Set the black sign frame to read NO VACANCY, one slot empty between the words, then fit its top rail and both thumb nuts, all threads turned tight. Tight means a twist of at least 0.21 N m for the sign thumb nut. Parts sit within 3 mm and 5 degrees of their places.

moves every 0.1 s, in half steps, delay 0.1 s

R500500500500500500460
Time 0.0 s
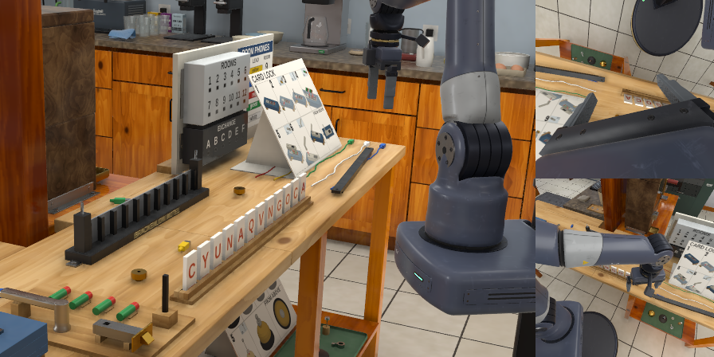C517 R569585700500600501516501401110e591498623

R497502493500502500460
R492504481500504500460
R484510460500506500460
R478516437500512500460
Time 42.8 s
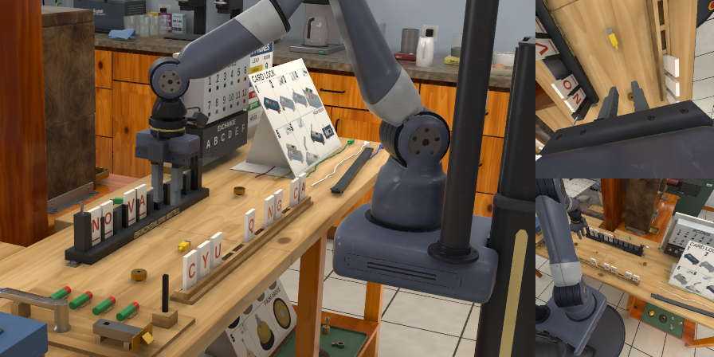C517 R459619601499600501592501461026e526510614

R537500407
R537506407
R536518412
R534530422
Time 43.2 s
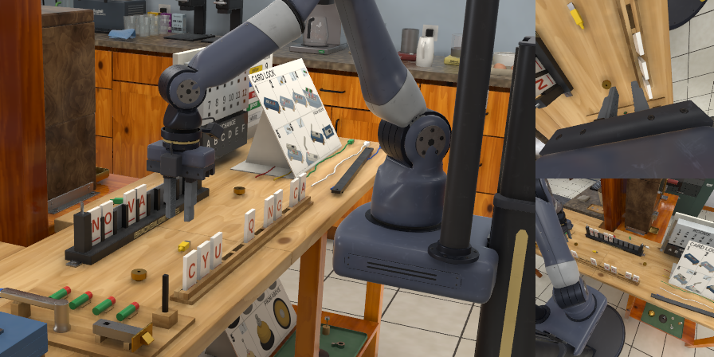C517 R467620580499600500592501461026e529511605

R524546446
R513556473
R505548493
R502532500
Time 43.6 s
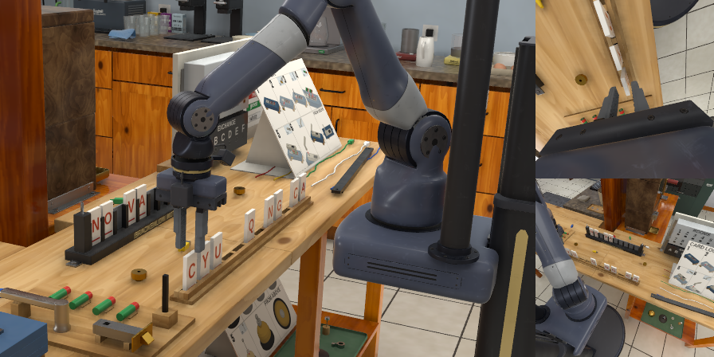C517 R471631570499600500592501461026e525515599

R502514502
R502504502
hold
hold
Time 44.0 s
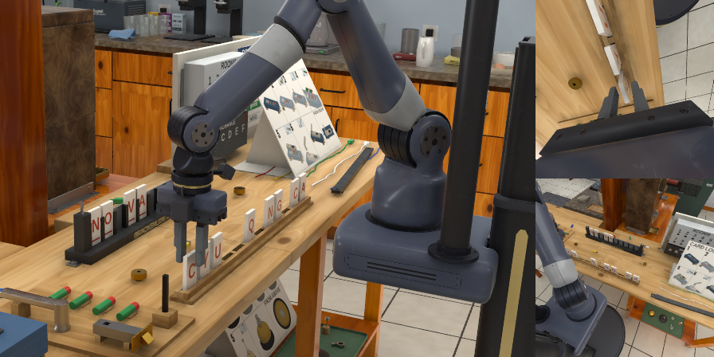C517 R471634570499600500592501461026e524516598

hold
hold
R500498502
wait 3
R500500502500500500474
hold
hold
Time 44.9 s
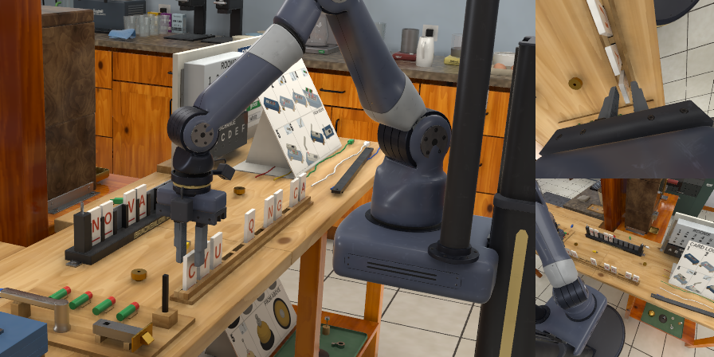C517 R471634570499600500592501461015e524516599

hold
hold
hold
R502490500
R502476500
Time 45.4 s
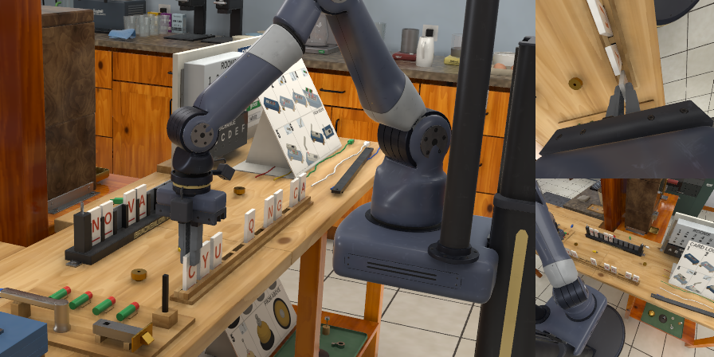C517 R471634570499600500592501461007e524516599

R496454503
R491428506
R482418514
R472426526
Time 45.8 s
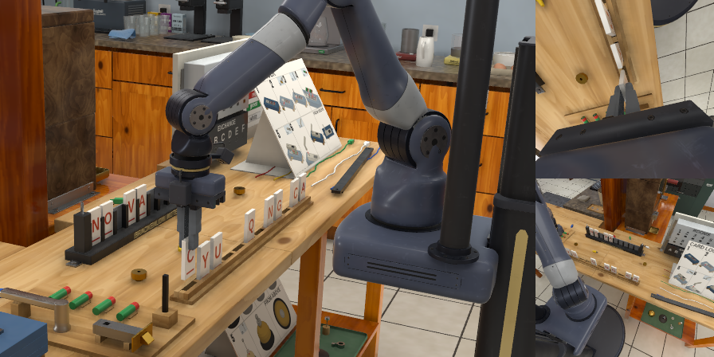C517 R470622571499600500592501461007e529511603

R467444549
R466462576
R467476596
R473488605
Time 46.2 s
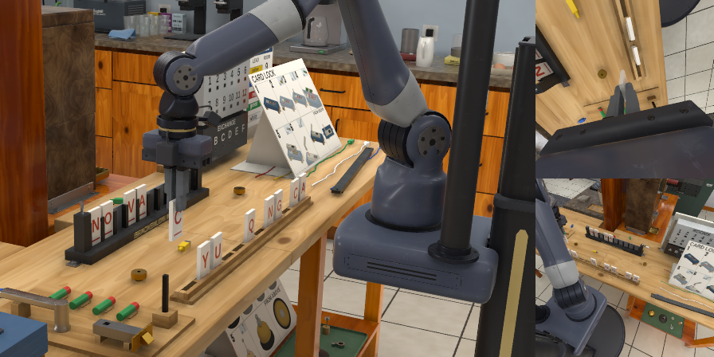C517 R462611583499600500592500461007e530509610

R476494606
R475496605
R476496606
R477496606
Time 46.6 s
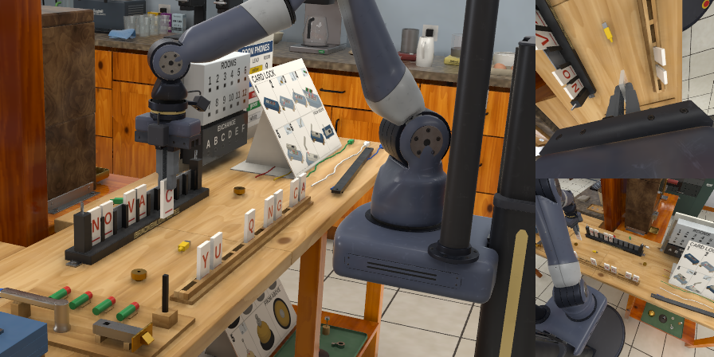C517 R456610607499600500592500461007e528509620

R476496606
R476496606
R476496606
R475496605
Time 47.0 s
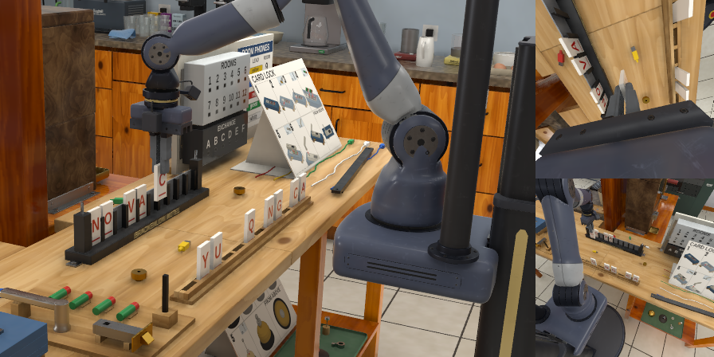C517 R451609630500600500592500461007e524511629

R476498606
R476498606
R478504600
R479516592
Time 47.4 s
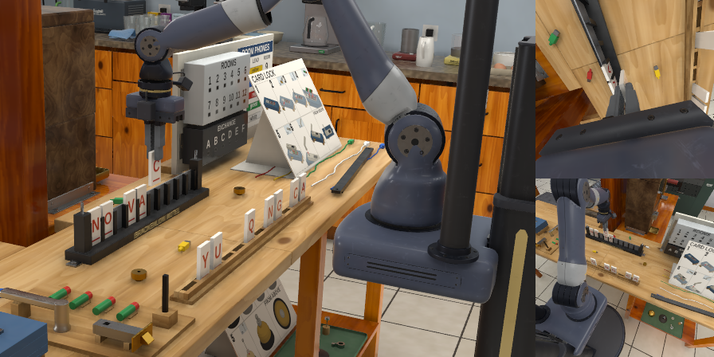C517 R445609653500600500592500461007e519515639

R485526570
R493528538
R501522514
hold
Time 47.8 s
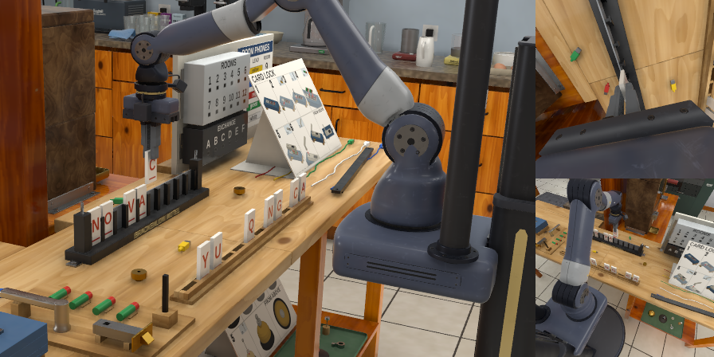C517 R442615666500600500592500461007e515520644

hold
hold
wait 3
R502498498
hold
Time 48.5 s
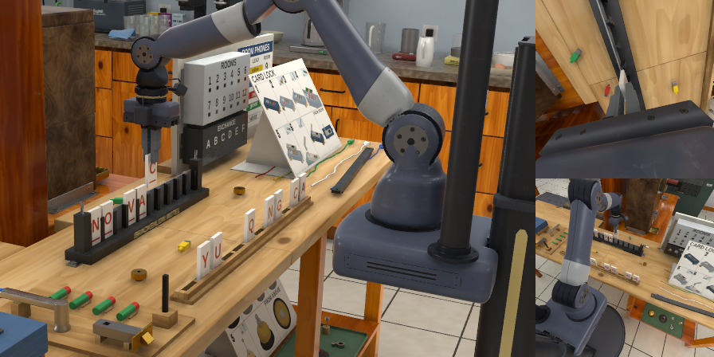C517 R442615666499600500592501461007e515520644

hold
hold
R504504501
R504512501
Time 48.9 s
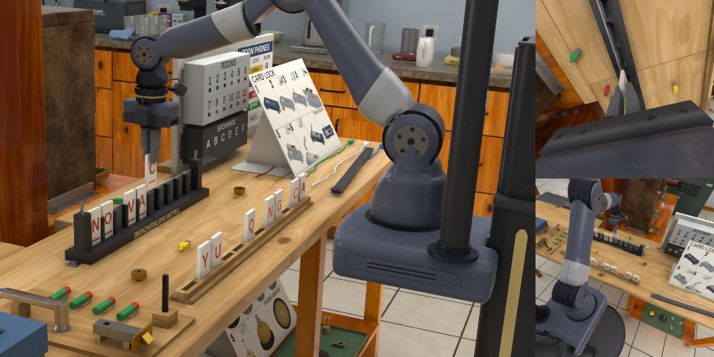C517 R442616666499600500592501461007e515520644

R502518502498500500500
R502522502
R502532502
R502540500
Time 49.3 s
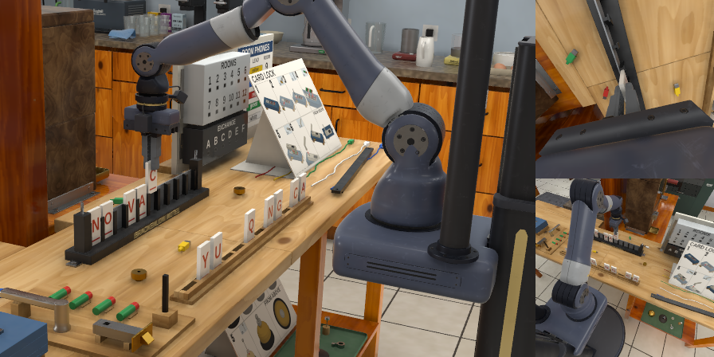C517 R443621666499600499592500461007e513522645

R502542500
R502538500
R502528500
R502516500
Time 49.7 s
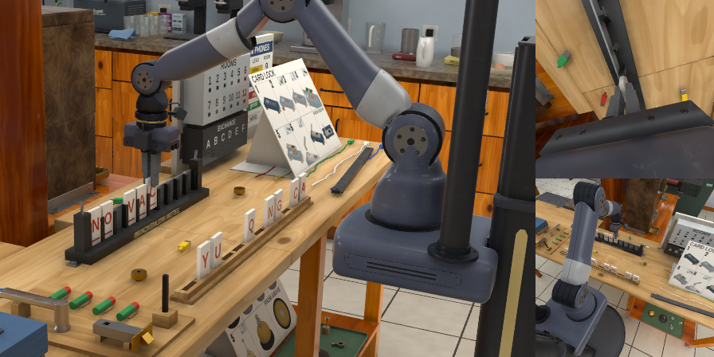C517 R442630666500600499592500461007e510525646

R502506500
hold
hold
R502500500500500500519
hold
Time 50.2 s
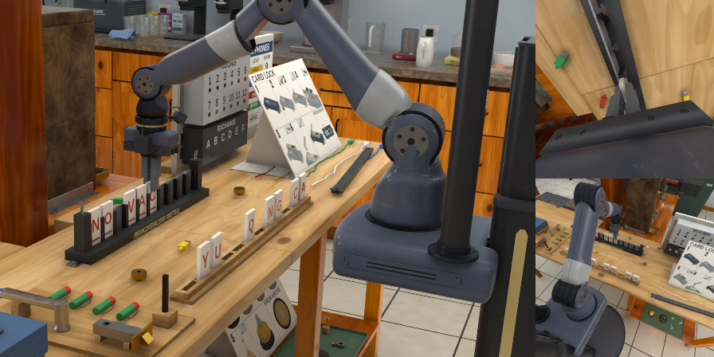C517 R442631666499600500592501461007e510526646

hold
hold
hold
hold
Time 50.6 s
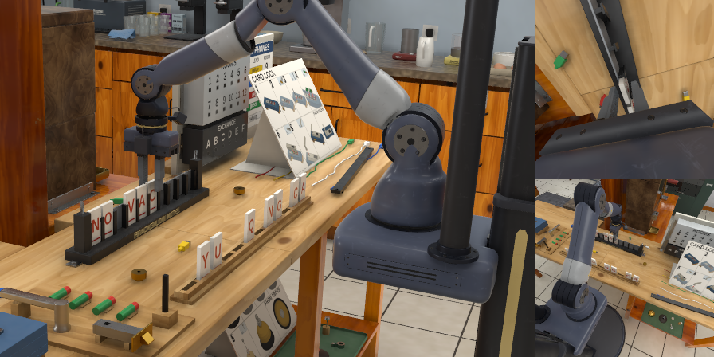C517 R442631666499600500592500461026e510526646

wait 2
R502486502
R504472501
R511458504
R522452508
R546458520
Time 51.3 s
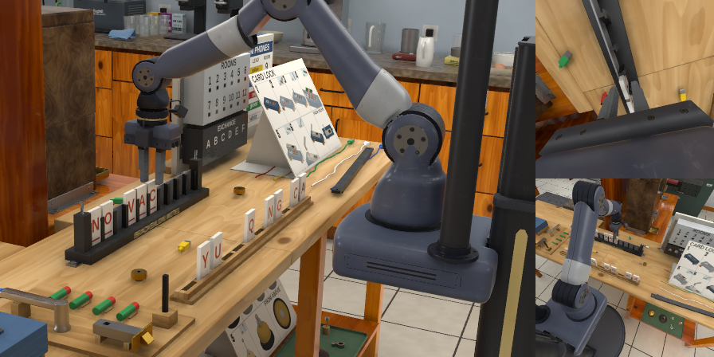C517 R444624666499600500592501461026e514521645

R573470533
R589482540
R595492539
R595496539
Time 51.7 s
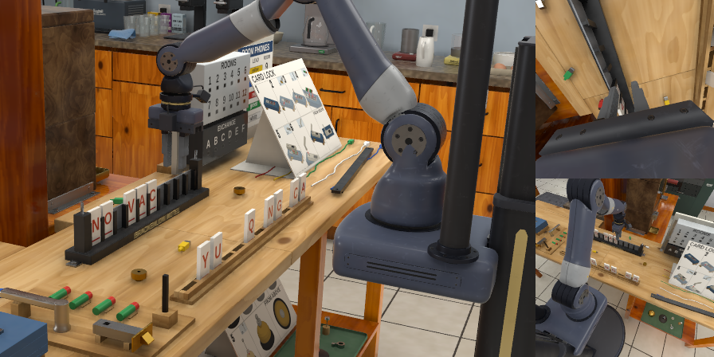C517 R460619673499600500592501461026e526512647

R595498541
R595498541
R595498539
R595498541
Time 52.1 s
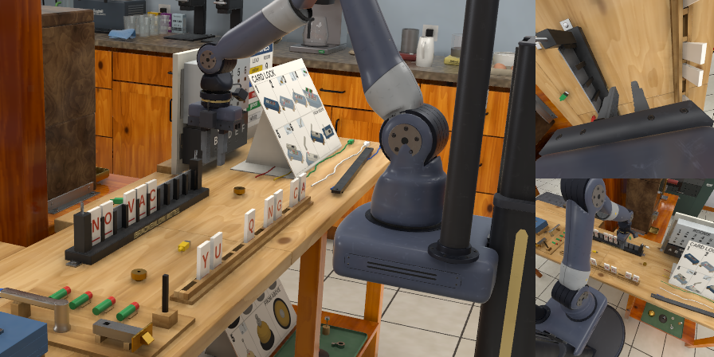C517 R481619682499600500592501461026e538506649

R593500541
R595500541
R593498539
R593500539
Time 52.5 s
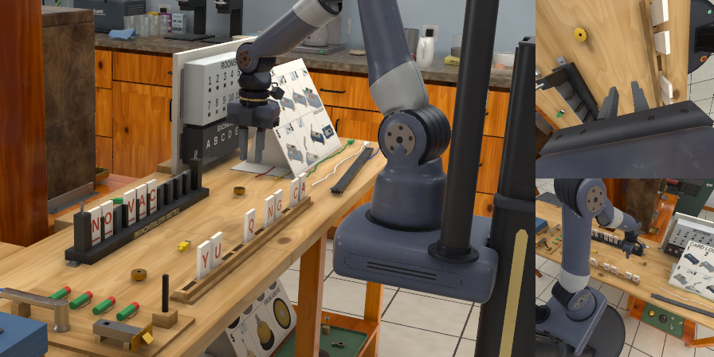C517 R501619691499600500592501461026e549502650

R593506539
R589518538
R580532536
R556548526
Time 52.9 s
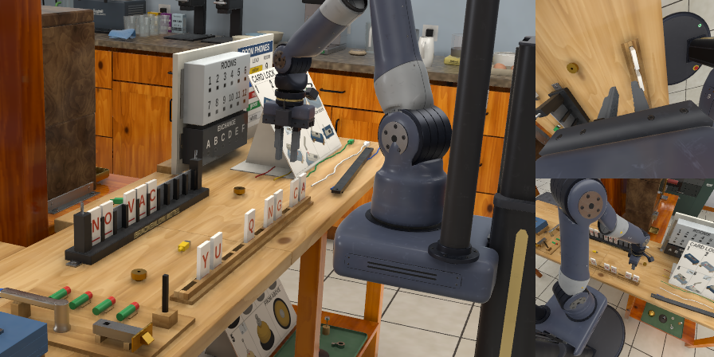C517 R521622699499600500592501461026e555502654

R531558512
R511550504
R504534499
R500516498
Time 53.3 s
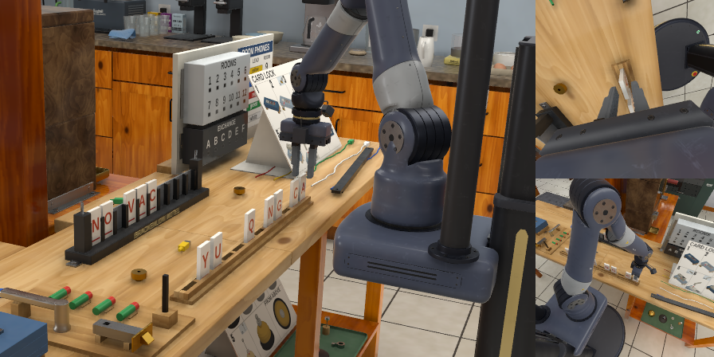C517 R527633701499600500592500461026e552505661

R500504500
hold
hold
R500498500500500500474
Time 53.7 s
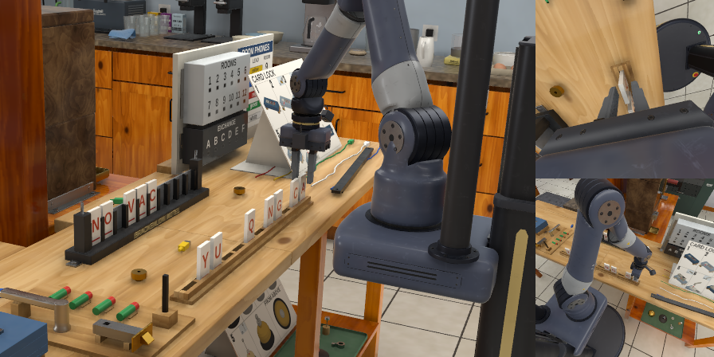C517 R527634701500600500592500461026e552506662

hold
hold
hold
hold
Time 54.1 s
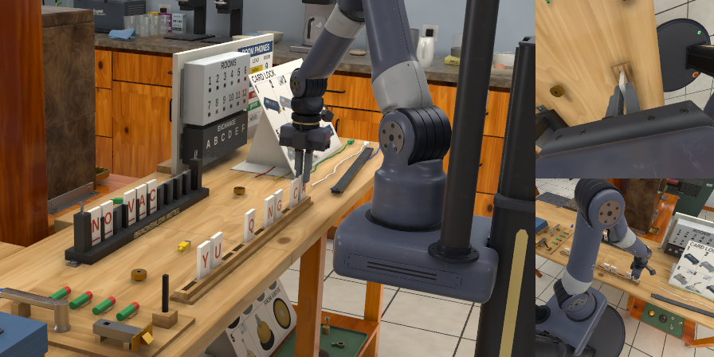C517 R527634701500600500592500461007e552506662

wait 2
R500488500
R500470500
R496444501
R489424504
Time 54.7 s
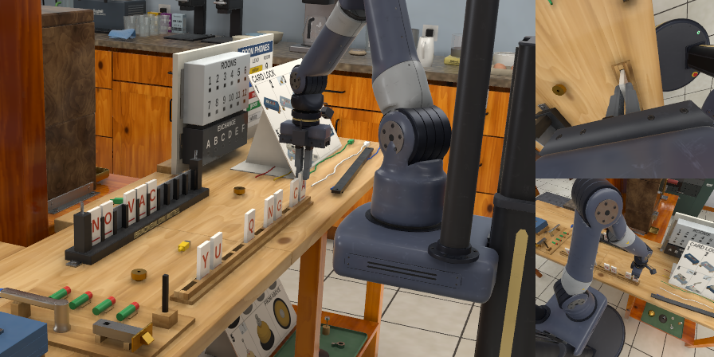C517 R527629702500600500592500461007e555503657

R474424505
R456434504
R433452492
R415468480
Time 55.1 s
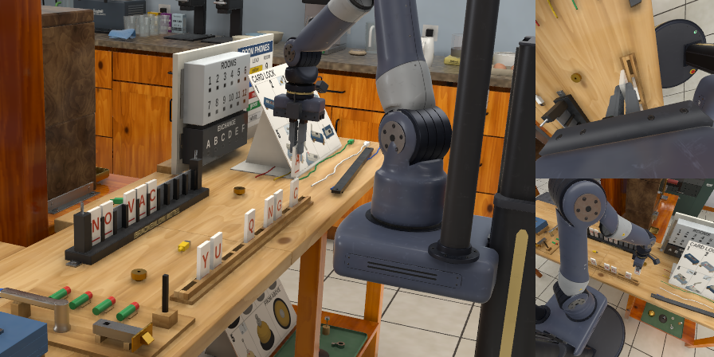C517 R519614702500600500592500461007e556501650

R405482469
R403490463
R403494461
R403498461
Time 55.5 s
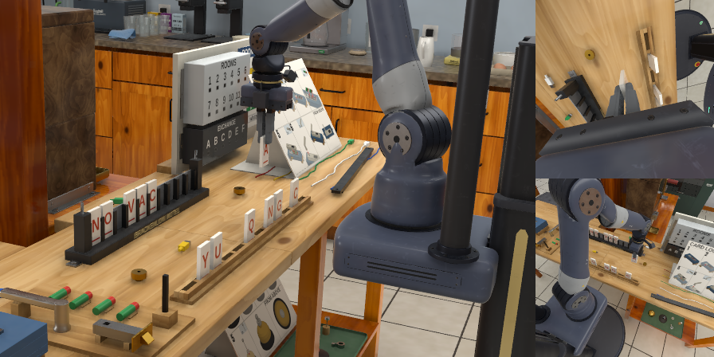C517 R499610695500600500592500461007e547503650

R403498463
R403496461
R405496461
R405496461
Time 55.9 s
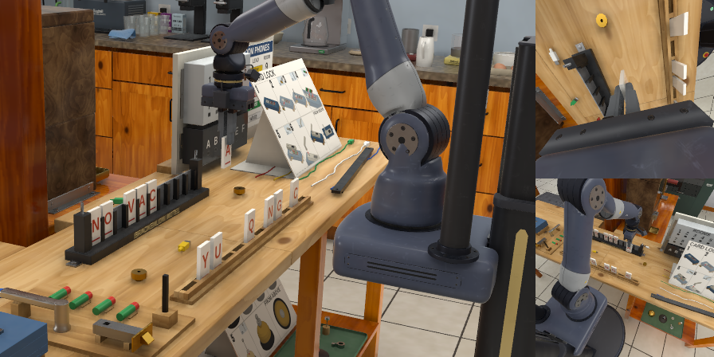C517 R477609687500600500592500461007e536507649

R403498461
R407502463
R414512465
R427522471
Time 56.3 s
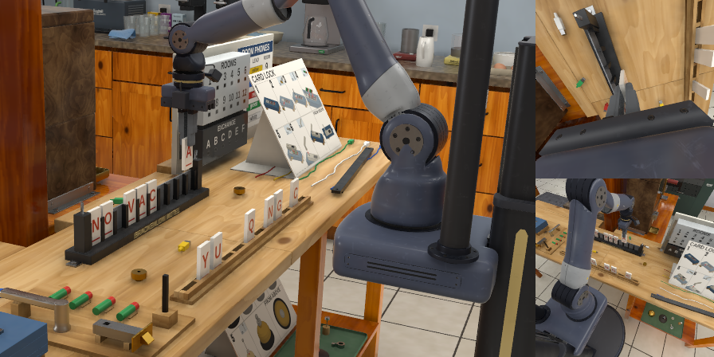C517 R456610679500600500592500461007e523515648

R454528482
R482526493
R498514498
hold
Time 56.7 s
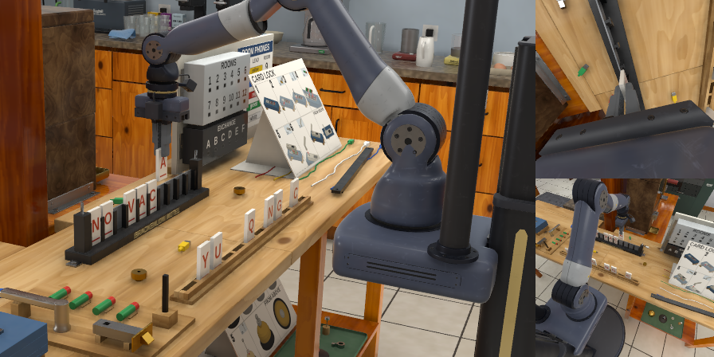C517 R447615676500600500592500461007e517519648

hold
R502504502
R502510502
R502516502
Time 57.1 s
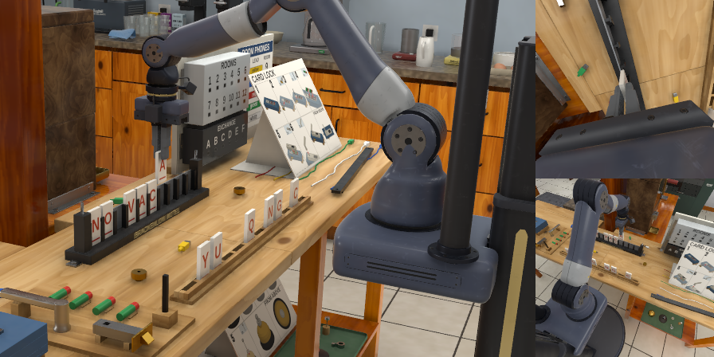C517 R447617676499600500592500461007e517520649

R504522499
R504534499
R502542500
R500542500
